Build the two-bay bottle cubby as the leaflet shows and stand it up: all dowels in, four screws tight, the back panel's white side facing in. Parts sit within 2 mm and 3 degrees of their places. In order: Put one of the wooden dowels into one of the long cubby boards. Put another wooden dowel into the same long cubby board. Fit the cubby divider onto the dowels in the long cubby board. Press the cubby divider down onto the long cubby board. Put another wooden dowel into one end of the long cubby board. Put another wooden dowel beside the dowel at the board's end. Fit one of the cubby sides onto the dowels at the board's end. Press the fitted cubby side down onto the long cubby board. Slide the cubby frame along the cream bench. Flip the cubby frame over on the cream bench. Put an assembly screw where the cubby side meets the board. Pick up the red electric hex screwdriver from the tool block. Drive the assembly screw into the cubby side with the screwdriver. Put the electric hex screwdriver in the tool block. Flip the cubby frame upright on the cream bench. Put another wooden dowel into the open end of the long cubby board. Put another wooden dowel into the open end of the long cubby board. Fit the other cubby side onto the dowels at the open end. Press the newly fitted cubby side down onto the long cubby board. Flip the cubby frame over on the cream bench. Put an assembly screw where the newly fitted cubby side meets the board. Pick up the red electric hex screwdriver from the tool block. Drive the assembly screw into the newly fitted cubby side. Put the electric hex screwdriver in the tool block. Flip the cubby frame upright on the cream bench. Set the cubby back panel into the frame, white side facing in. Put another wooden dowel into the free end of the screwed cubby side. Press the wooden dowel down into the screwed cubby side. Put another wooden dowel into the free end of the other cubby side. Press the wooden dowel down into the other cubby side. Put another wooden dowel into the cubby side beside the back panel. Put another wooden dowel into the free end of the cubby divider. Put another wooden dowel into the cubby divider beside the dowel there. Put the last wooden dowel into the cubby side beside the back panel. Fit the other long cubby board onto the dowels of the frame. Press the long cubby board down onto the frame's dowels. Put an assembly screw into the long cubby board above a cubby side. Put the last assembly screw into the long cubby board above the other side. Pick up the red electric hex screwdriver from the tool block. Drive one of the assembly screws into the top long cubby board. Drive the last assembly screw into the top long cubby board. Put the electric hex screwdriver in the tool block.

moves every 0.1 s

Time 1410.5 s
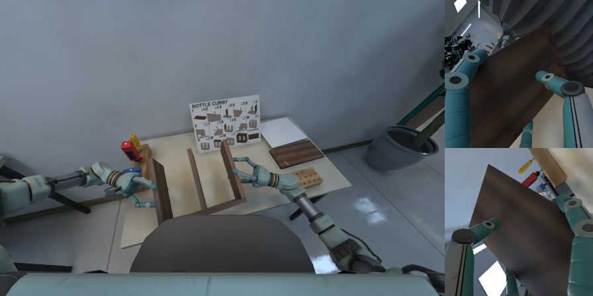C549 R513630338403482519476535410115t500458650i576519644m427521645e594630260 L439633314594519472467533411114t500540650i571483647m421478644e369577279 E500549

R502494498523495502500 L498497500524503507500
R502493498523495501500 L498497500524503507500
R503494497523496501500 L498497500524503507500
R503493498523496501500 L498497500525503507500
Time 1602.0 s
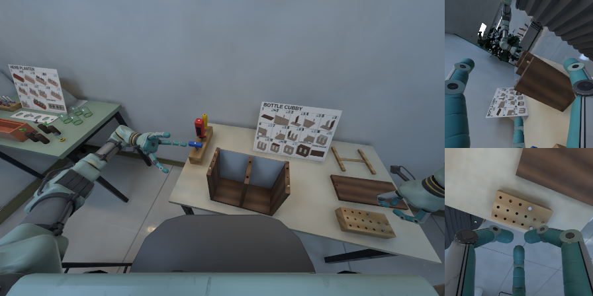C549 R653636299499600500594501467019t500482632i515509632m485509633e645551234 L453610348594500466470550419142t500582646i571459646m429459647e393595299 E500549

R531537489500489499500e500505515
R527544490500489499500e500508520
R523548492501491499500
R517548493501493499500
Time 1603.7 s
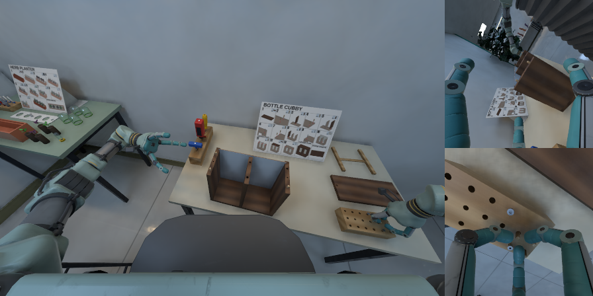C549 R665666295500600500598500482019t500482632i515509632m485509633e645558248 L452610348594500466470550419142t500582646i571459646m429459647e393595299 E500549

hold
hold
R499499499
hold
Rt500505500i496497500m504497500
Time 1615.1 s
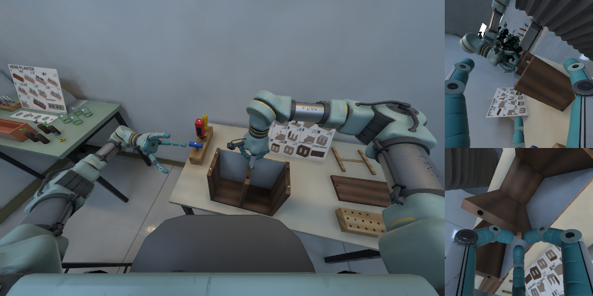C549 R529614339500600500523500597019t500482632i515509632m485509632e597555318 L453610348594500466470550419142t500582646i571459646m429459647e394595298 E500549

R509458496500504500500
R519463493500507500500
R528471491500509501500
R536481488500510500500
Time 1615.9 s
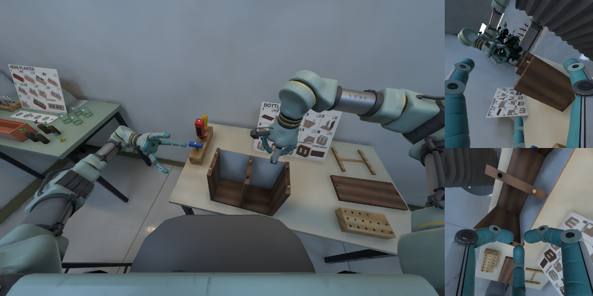C549 R548601333499600500540500592019t500482632i515509632m485509632e612546308 L453610348594500466470550419142t500582646i571459646m429459647e394595298 E500549

R547504484499509500500
R549507484500509500500
R551508483500509500500
R550509483500508500500
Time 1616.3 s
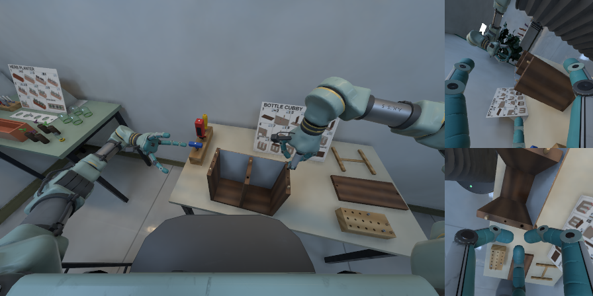C549 R563604328499600500548500588019t500482632i515509632m485509632e624548296 L453610348594500466470550419142t500582646i571459646m429459647e393595298 E500549

R548509484500508500500
R548511484500508500500
R549512484500508499500
R551514484500509499500
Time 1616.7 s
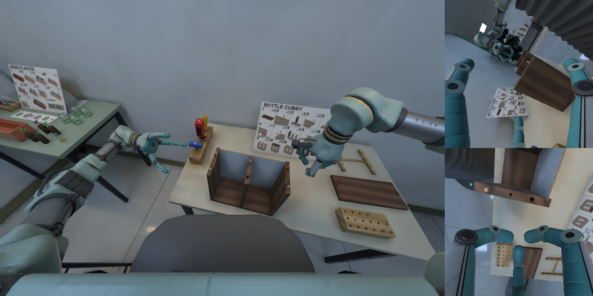C549 R578607324499600500556500583019t500482632i515509632m485509632e634550282 L453610348594500466470550419142t500582646i571459646m429459647e393595299 E500549

R551514483500508499500
R549514484500508500500
R547514484500508500500
R549516484500508500500
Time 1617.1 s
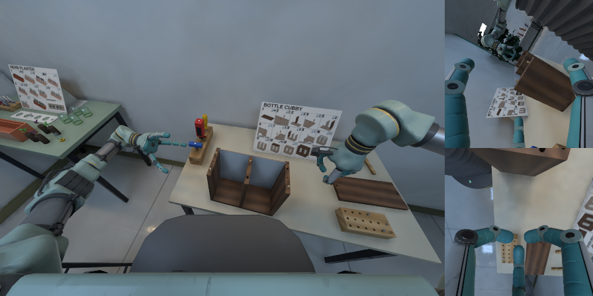C549 R594612319499600500563500578019t500482632i515509632m485509632e640551268 L453610348594500466470550419142t500582646i571459646m429459647e393595299 E500549

R551517483500508500500
R550517483500508500500
R547517484500508499500
R547518484500508499500
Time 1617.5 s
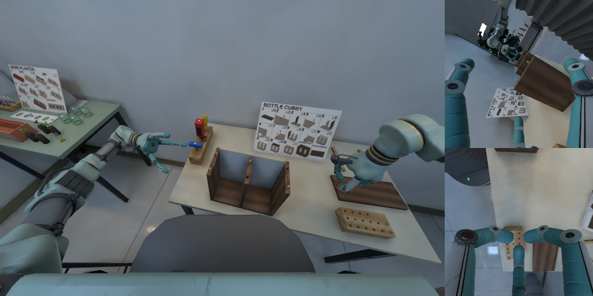C549 R609618314499600500569501572019t500482632i515509632m485509632e644552254 L453610348594500466470550419142t500582646i571459646m429459647e393595299 E500549

R549520484500508499500
R550520484500508500500
R548520484500508500500
R546520484500508500500
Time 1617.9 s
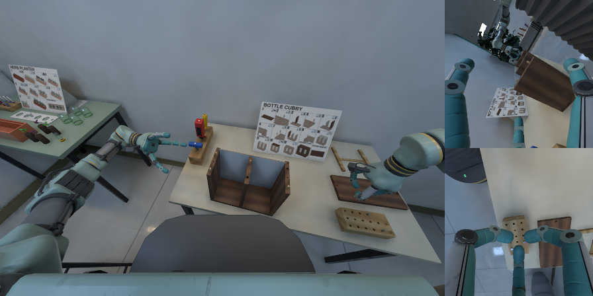C549 R624625309499600500575501566019t500482632i515509632m485509632e645552244 L453610348594500466470550419142t500582646i571459646m429459647e393595299 E500549

R546520485500508499500
R547522484500508499500
R547523484501508499500
R545523484501508500500
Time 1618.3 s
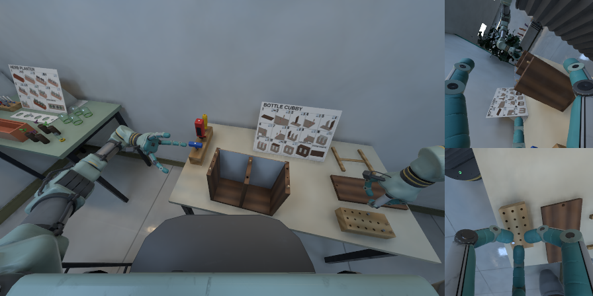C549 R639632305499600500581501559019t500482632i515509632m485509632e646551238 L453610348594500466470550419142t500582646i571459646m429459647e393595299 E500549

R542522486501507500500
R541523486500507500500
R542524486500508499500
R542526486500508499500
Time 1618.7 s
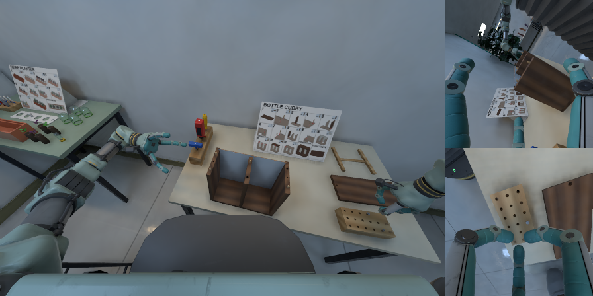C549 R652640300499600500585501552019t500482632i515509632m485509632e646551236 L453610348594500466470550419142t500582646i571459646m429459647e393595299 E500549

R541528486500508499500
R538528487500508499500
R535528488500508499500
R532529489500508499500
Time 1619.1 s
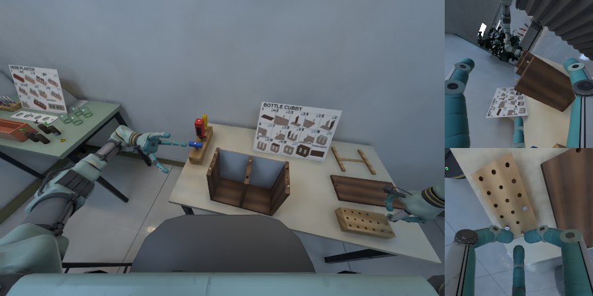C549 R665650297499600500590501544019t500482632i515509632m485509632e645553239 L453610348594500466470550419142t500582646i571459646m429459647e393595299 E500549

R528531490500508500500
R523533492500508500500
R518532493501508499500
R511523495501506499500
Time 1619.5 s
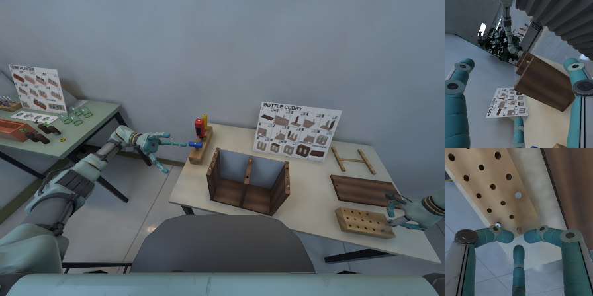C549 R672660294499600500593501536019t500482632i515509632m485509632e645557245 L452610348594500466470550419142t500582646i571459646m429459647e393595299 E500549

hold
R502503498
hold
hold
hold
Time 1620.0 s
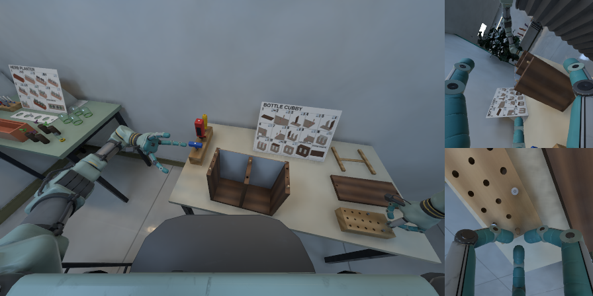C549 R673662294499600500594500534019t500482632i515509632m485509632e645559247 L452610348594500466470550419142t500582646i571459646m429459647e393595299 E500549

hold
hold
R498498500
R496498500
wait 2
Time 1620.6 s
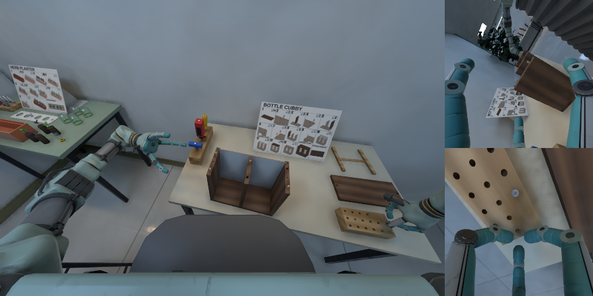C549 R672662294499600500594500534019t500482632i515509632m485509632e645559247 L452610348594500466470550419142t500582646i571459646m429459647e393595299 E500549

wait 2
R500504498
R500509497
R500513497
R500513498e498507514
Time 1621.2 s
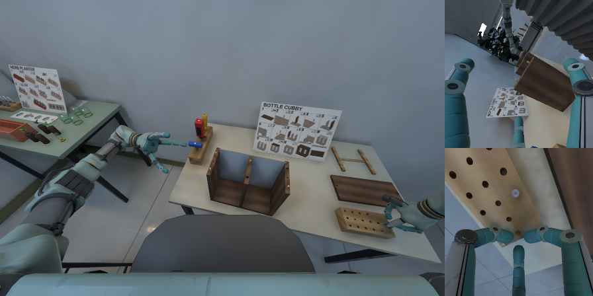C549 R673665294499600500594501534019t500482632i515509632m485509632e644560248 L452610348594500466470550419142t500582646i571459646m429459647e393595299 E500549

R500509499
R499504500
hold
hold
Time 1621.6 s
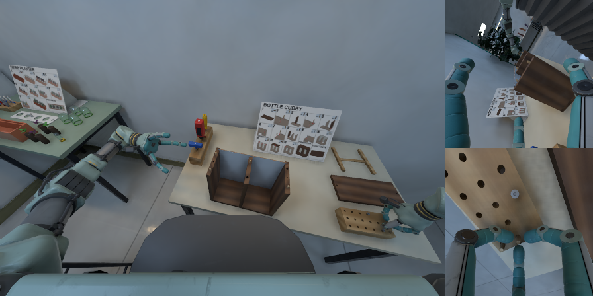C549 R673668294499600500594501534019t500482632i515509632m485509632e644561250 L452610348594500466470550419142t500582646i571459646m429459647e393595299 E500549

hold
Rt500504500i497498500m503498500
Rt500505500i496498500m504498500
Rt500505500m504498500
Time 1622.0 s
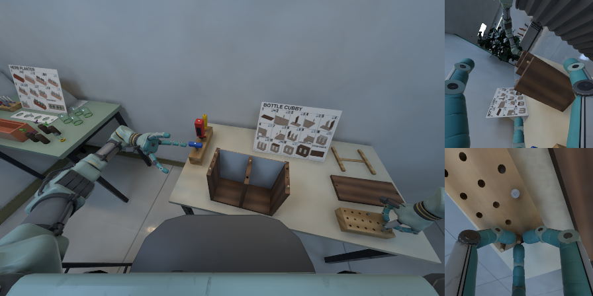C549 R673668294499600500594500534012t500486632i513507632m488507633e644561250 L452610348594500466470550419142t500582646i571459646m429459647e393595299 E500549

Rt500504500i496498500m504498500
Rt500504500i496498500m504498500
Rt500504500i496498500m504497500
Rt500504500i496498500m504497500
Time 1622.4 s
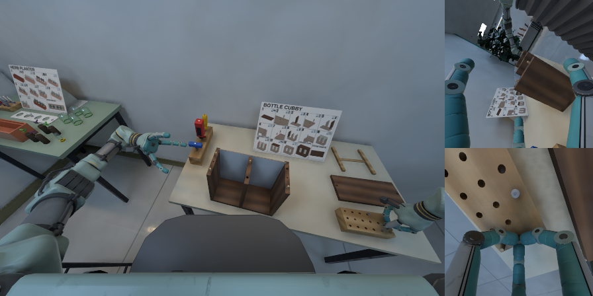C549 R673668294499600500594500534004t500491633i509505633m491505633e644561250 L452610348594500466470550419142t500582646i571459646m429459647e393595299 E500549

Rt500500499i499500500m501499500
Rt500508494i489493491m511494490
Rt500516486i479488478m521488477
R499497499t500521481i474485469m526485468
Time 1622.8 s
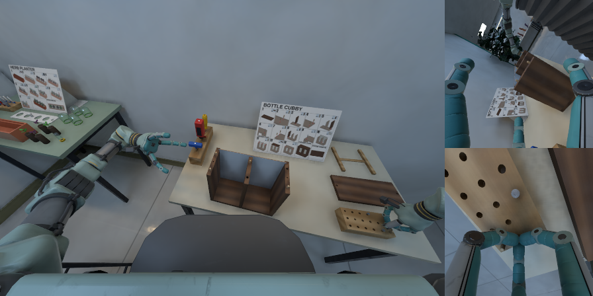C549 R673668294499600500594500534002t500491632i508505632m492505632e644561250 L452610348594500466470550419142t500582646i571459646m429459647e393595299 E500549

R499489499
R499478499
R498464500
R497453500500501500500
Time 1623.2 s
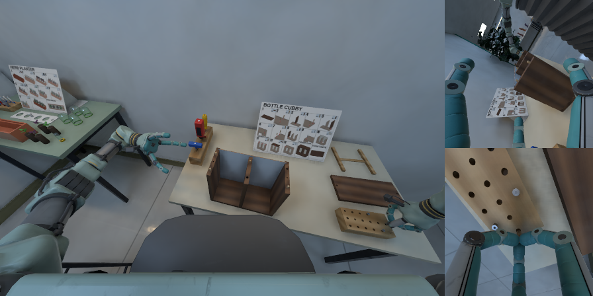C549 R672661293499600500594500534002t500492632i508505632m492505632e645558247 L452610348594500466470550419142t500582646i571459646m429459647e393595299 E500549

R494449500500502500500
R492449500500503500500
R488451501500504500500
R484453502499505500500
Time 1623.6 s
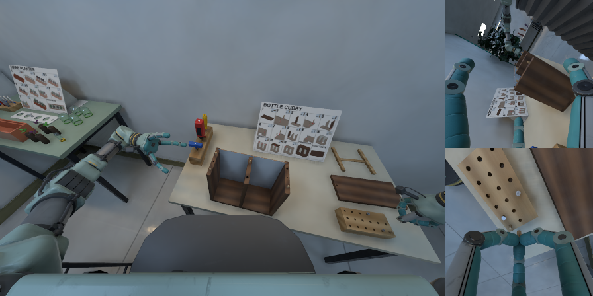C549 R670646294500600500595500531002t500492632i508505632m492505632e645553238 L452610348594500466470550419142t500582646i571459646m429459647e393595299 E500549

R478453503499507500500
R473454504500509500500
R469455505500510500500
R465457505500511500500
